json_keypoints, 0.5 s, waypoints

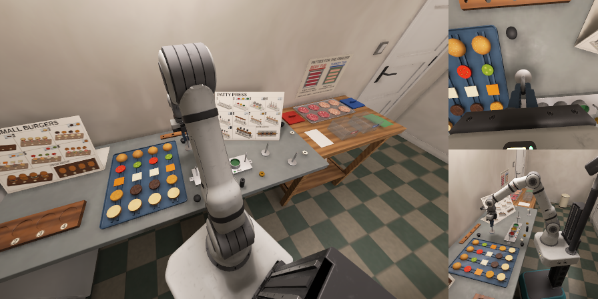R 551 -163 143, 1 0 -100, -40 -92 0, 9. Base. Head -43 47. Camera -18 95 690, 50 -47 -73, -68 -73 0
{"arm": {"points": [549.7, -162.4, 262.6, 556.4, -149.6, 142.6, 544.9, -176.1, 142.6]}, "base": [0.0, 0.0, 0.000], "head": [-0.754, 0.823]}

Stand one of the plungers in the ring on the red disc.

{"arm": {"points": [387.2, -153.5, 284.2, 391.4, -144.6, 164.1, 383.5, -163.0, 164.2]}, "base": [0.0, 0.0, -0.001]}
